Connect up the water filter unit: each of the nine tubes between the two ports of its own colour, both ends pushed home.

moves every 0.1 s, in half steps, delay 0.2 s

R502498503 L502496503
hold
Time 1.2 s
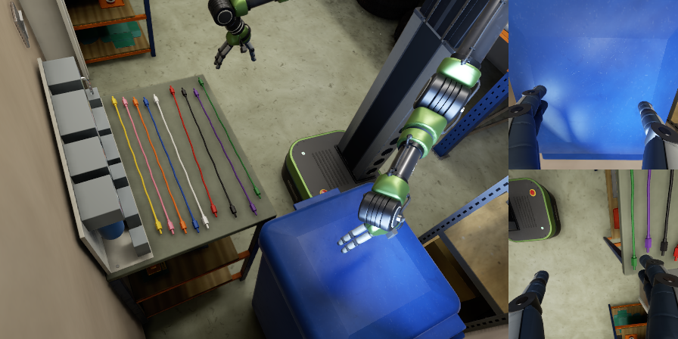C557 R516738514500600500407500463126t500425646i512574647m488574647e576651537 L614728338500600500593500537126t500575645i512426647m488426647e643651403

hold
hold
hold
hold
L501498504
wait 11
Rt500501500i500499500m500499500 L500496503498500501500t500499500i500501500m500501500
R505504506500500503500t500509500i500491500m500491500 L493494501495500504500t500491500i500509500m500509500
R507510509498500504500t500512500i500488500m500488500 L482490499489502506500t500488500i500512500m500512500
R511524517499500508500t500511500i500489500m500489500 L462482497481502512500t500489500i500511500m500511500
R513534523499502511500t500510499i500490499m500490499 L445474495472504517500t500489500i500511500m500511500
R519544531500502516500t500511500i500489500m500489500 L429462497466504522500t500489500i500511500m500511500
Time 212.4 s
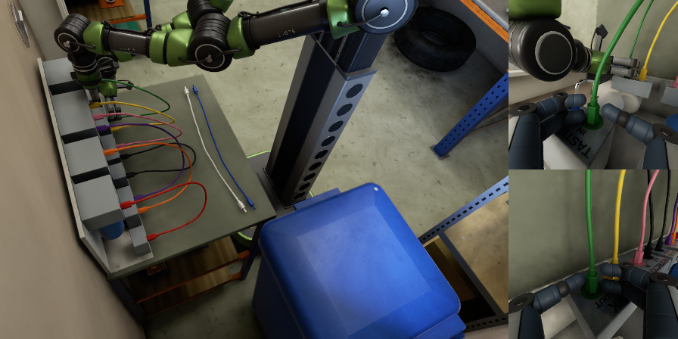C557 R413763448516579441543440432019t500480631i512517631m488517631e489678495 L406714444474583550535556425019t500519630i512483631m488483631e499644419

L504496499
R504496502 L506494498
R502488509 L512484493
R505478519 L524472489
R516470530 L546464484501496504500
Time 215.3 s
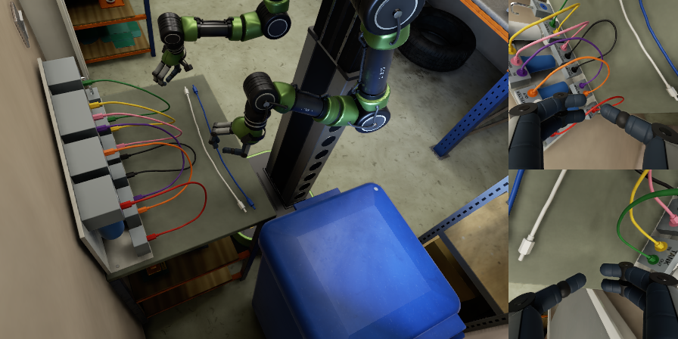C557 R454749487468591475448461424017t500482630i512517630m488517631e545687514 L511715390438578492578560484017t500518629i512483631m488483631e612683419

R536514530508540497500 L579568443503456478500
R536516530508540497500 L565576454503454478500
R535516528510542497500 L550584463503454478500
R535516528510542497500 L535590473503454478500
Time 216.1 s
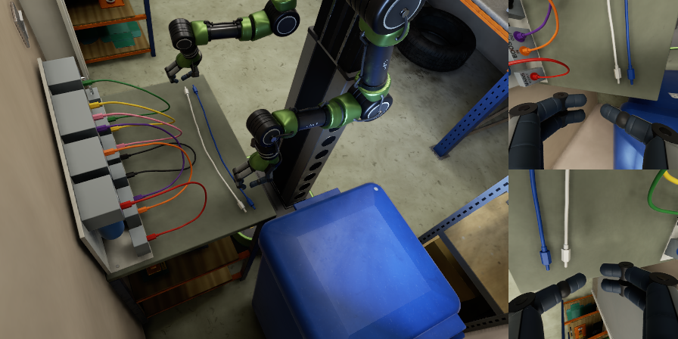C557 R465754497464593500418469453017t500482630i512517630m488517631e552686516 L530741376468590472587540528017t500518629i512483631m488483631e610683425

R526512520506530498500 L500578497503466485500
R520508515504522499500 L500556500503474488500
L500532500
hold
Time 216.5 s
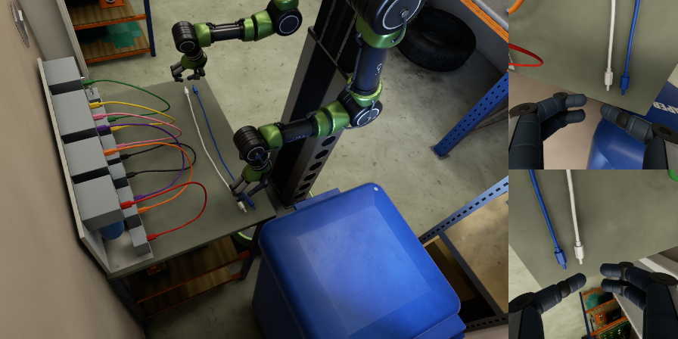C557 R470756501466594510410471467017t500482630i512517630m488517631e553686517 L530754375482593468583532546017t500518629i512483631m488483631e603685421

L503504500
hold
hold
hold
L500500500
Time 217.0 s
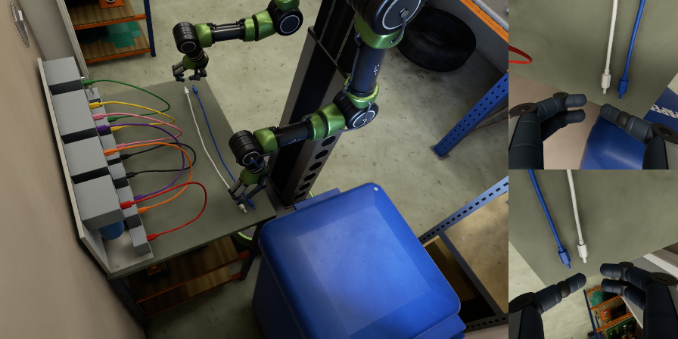C557 R470756501467594511409471469017t500482630i512517630m488517631e554686517 L530756375485594468582530549017t500518629i512483631m488483631e602686420

R498500501 L498502501
hold
L498500501
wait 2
R499516496502500496500t500498500i500502500m500502500 L495516504502500496500t500502500i500498500m500498500
R498534491503502490500 L491534507504502492500
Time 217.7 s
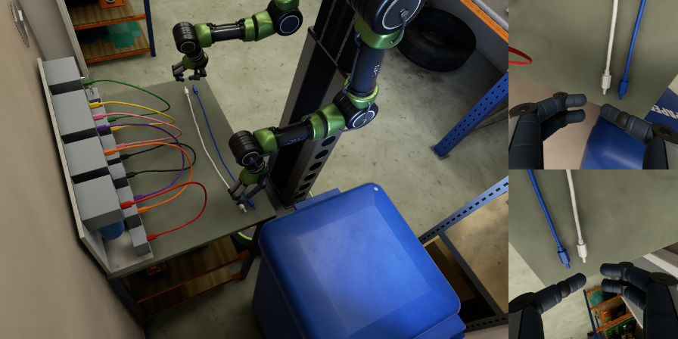C557 R470756501467594511409471469017t500482630i512517630m488517631e553686517 L530756375485594468582530549017t500518629i512483631m488483631e601686420

R496558482505502483500 L486556511508504484500t500502500
R495572478507502479500 L483570514511504479500
R495570481508500478500 L483568511511504476500
R497556487507500479500 L489556509511502479500
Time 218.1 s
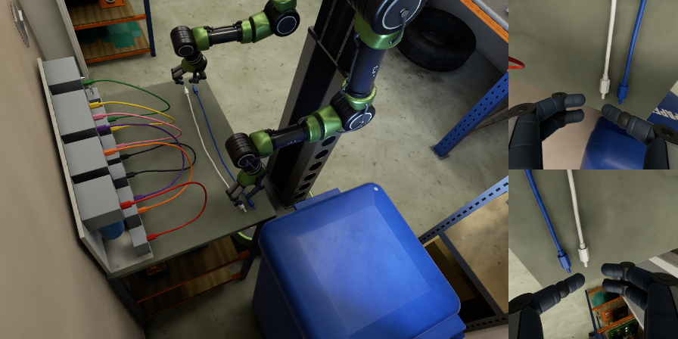C557 R470762500472595513408477469021t500480630i512519630m488519631e547687515 L529762377489595471584525549021t500520629i512482631m488481631e596687417

R498540494506500482500 L494540505508500481500
R500526497504500486500 L497526502506500488500
R499516498 L493516498504500492500
R496508498 L489510493
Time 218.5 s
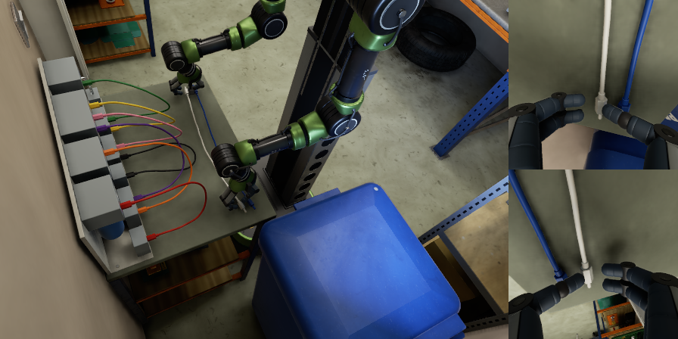C557 R469771498482597517406489469021t500480630i512519631m488519631e538688512 L527771378501597476586511549022t500520629i512481631m488481631e587688413

R499506498t500499500 L491508495
R501506502 L496508498
R504504502
L504502502
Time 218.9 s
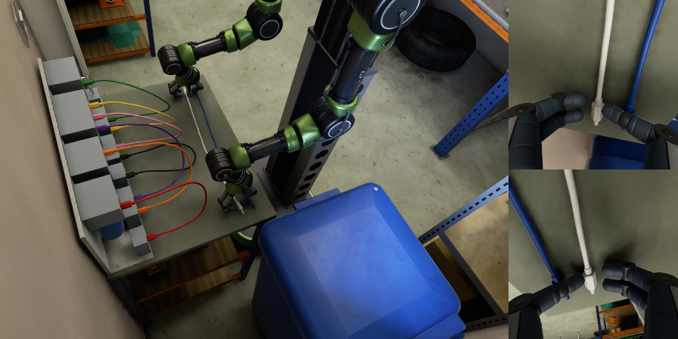C557 R469773497485597518406491468021t500480630i512519631m488519631e536689511 L525773377503597477587509549022t500520629i512481631m488481631e584689412

R504502502t500499500 Lt500501501
hold
hold
Rt500504501i500495500m500495500 L504502499t500496501i500505500m500505500
R504502502
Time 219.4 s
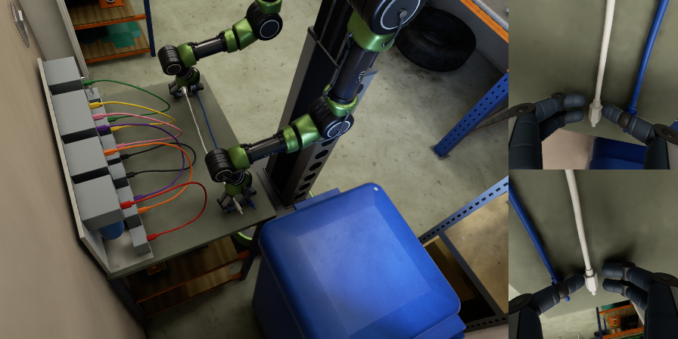C557 R469774497485597518406491468020t500481628i512519631m488519631e536689511 L525773377503597477587509549021t500519629i512481631m488481631e584689412

Ri500495500m500495500 L504504499t500501501i500505500m500505500
Rt500504501i500495500m500494500 Li500505500m500505500
Rt500504501i500495500m500497500 Li500505500m500505500
Rt500499500i500495500m500500499 Lt500503501i500505500m500501500
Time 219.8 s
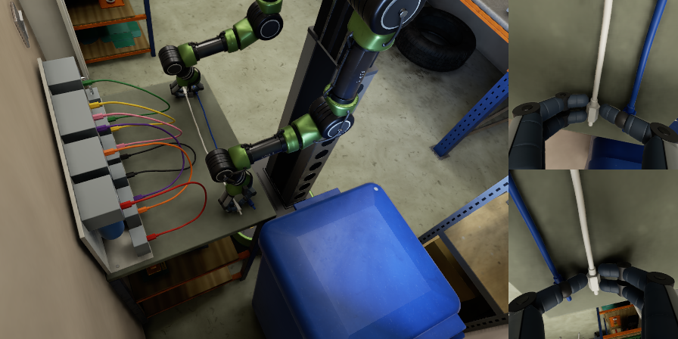C557 R470774498485597518406491468011t500485629i512514631m488514631e537689511 L526774377503597477587509549013t500516629i512487631m488486631e584689412

Rt500504498i500497498m500495497 Li500505500
Rt500503498i500499498m500496497 L506502501i500502500
R500494500498500504500i500499499m500496499 L506498501497500502500t500497499i500502498m500504498
R502484499496500508500 L506494501497500505500
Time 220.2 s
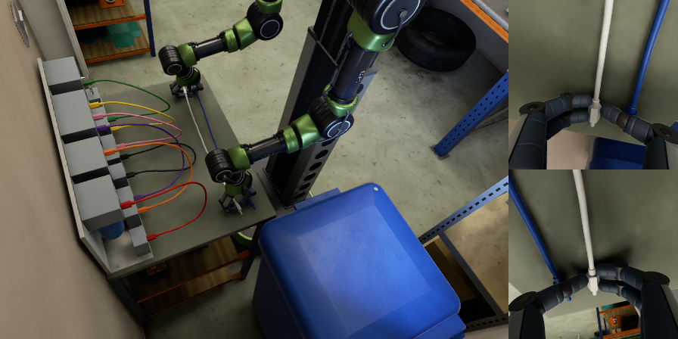C557 R470774498485597518406492468009t500486629i512512630m488513631e537689511 L526774377503597477587509549011t500518628i512491631m488488631e584689412

R503472500494498512500t500504499i500498499 L504486502495500509500i500501499
R506466501496498514500i500497498m500496498 L504478502496502511500
R504472502t500504498i500496498 L502472503494502512500t500497499i500502499
Rt500505498m500495498 L504472502496502511500t500496499i500503499m500503499
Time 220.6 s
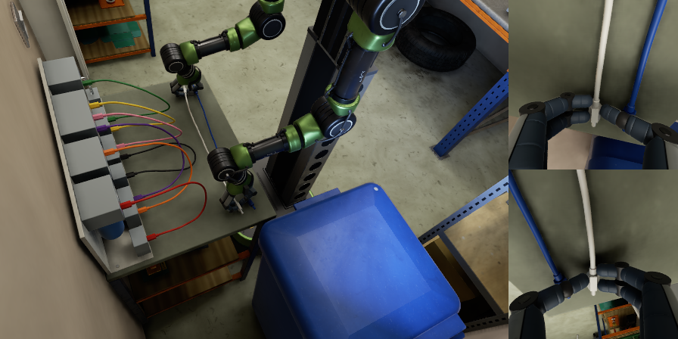C557 R469770497480597516406486468008t500487629i512512630m488512631e541688513 L526772377499597475586513549010t500517628i512491630m488489630e587688413

Rt500505497i500495498m500495497 L501478502496500508500t500496498
Rt500506497m500494497 Lt500495498i500504498m500504498
Li500505498m500506498
Lt500495497i500505497m500506497
